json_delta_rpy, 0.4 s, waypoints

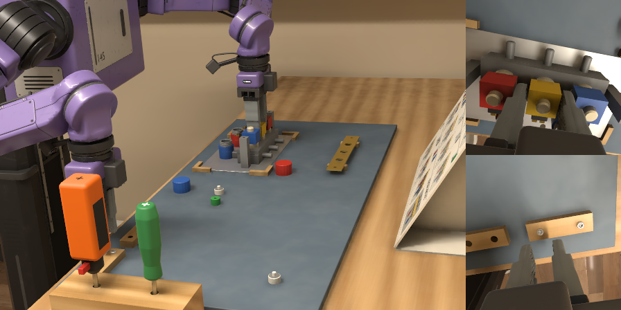R 291 -454 67, 0 0 -100, -6 -100 0, 22. L 416 62 78, 0 0 -100, -5 -100 0, 37. Base. Camera 807 -1419 558, -27 90 -34, 96 27 -7

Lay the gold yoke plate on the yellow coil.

{"left": {"position": {"x": 11.7, "y": 0.4, "z": 34.7}, "rotation": {"roll": -0.1, "pitch": 0.1, "yaw": 0.0}}, "base": {"forward": -0.1, "left": 0.0, "turn_left": 0.0}}
